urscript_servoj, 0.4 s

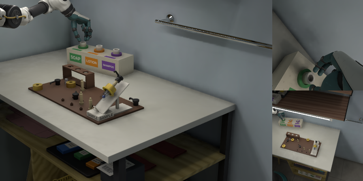R joints 74 0 26 -27 -68 17, 730 -315 932, -14 -28 -95, 94 -33 -4, 28, tips 15 25 124, 24 69 125, 6 68 125, -10 41 62, -22 39 56. Torso joints 298. Base. Camera -1113 -1438 1469, 85 39 -35, 42 -91 0
servoj([1.2898, 0.0011, 0.4541, -0.4757, -1.1879, 0.2978])
rq_move(179)
set_thumb([0.015, 0.025, 0.124])
set_index([0.024, 0.069, 0.125])
set_middle([0.006, 0.068, 0.125])
set_ring([-0.010, 0.041, 0.062])
set_little([-0.022, 0.039, 0.056])
set_torso([0.298])
set_base([0.000, 0.000, 0.0000])

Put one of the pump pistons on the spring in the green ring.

servoj([1.2679, 0.0075, 0.5512, -0.4536, -1.2575, 0.2664])
set_ring([-0.010, 0.041, 0.065])
set_little([-0.021, 0.039, 0.059])
set_base([0.000, 0.000, -0.0003])
